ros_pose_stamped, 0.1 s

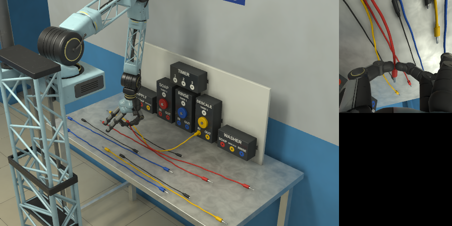R 512 161 89, 1 13 -99, -89 45 5, 1, tips 0 -15 158, 30 118 163, 0 9 161, -30 118 163. Camera -898 -1564 1382, 62 62 -48, 71 -71 0
pose: {position: {x: 0.5123, y: 0.1612, z: 0.0895}, orientation: {x: -0.523, y: 0.850, z: 0.055, w: 0.039}}
gripper: {position: 0.0013}
thumb: {thumb_x: 0.0000, thumb_y: -0.0154, thumb_z: 0.1585}
index: {index_x: 0.0303, index_y: 0.1175, index_z: 0.1631}
middle: {middle_x: 0.0000, middle_y: 0.0092, middle_z: 0.1606}
ring: {ring_x: -0.0303, ring_y: 0.1179, ring_z: 0.1625}

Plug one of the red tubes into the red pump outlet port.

pose: {position: {x: 0.5340, y: 0.1570, z: 0.0963}, orientation: {x: -0.416, y: 0.907, z: 0.045, w: 0.046}}
gripper: {position: 0.0005}
thumb: {thumb_x: 0.0000, thumb_y: -0.0119, thumb_z: 0.1567}
index: {index_x: 0.0303, index_y: 0.1174, index_z: 0.1632}
middle: {middle_x: 0.0000, middle_y: 0.0037, middle_z: 0.1578}
ring: {ring_x: -0.0303, ring_y: 0.1178, ring_z: 0.1626}
